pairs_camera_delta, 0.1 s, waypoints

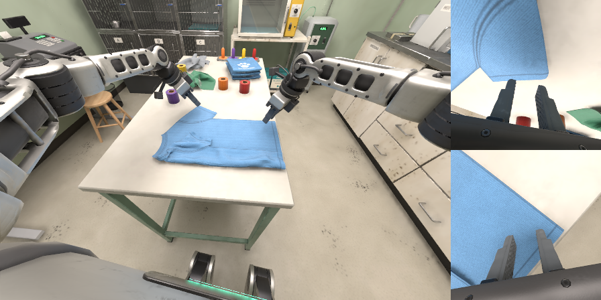R 164 -123 566, -24 46 85, 69 -53 49, 29. L -127 -209 640, 44 37 82, -51 -65 57, 29. Base. Head 11 49. Camera 1237, 0 -66 -75

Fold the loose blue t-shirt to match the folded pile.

R: position x=+22 y=-12 z=+12 rotation rx=-0.5 ry=+3.0 rz=+1.5 grip=-1 | L: position x=+9 y=-5 z=+10 rotation rx=+0.5 ry=-1.3 rz=-2.3 grip=-1 | base forward=-1 left=+0 turn_left=+0.0
